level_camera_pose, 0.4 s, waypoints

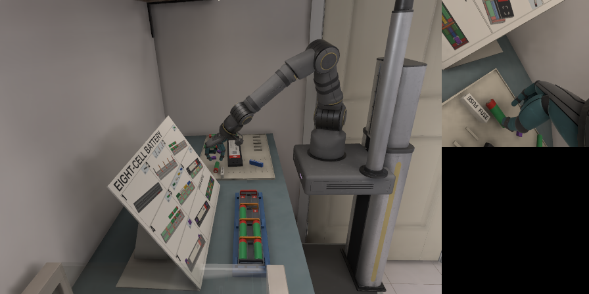R -48 477 970, 2 97 24, -100 0 9, 16, tips 13 20 105, 13 59 106, 6 37 62. Base. Camera 1389, -2 41 91, 100 6 0
R488619493502597524400500509016t500500500i500500500m500500500 B500500500

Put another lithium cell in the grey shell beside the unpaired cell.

R488628492502597524400500509016
